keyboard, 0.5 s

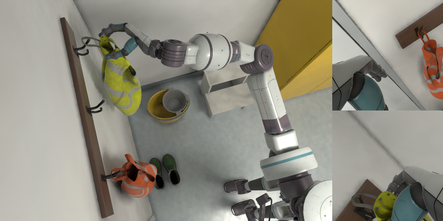R -235 925 516, -93 23 -27, -28 -1 96, 65, tips 21 15 153, 29 102 154, 5 99 154. L 116 843 -124, 0 100 0, 96 0 28, 119, tips 21 14 152, 30 -130 154, 6 -130 154. Camera 2662, -2 96 28, 100 2 0

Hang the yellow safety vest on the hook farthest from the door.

R> a15 f31 s5 k1 j2 x15
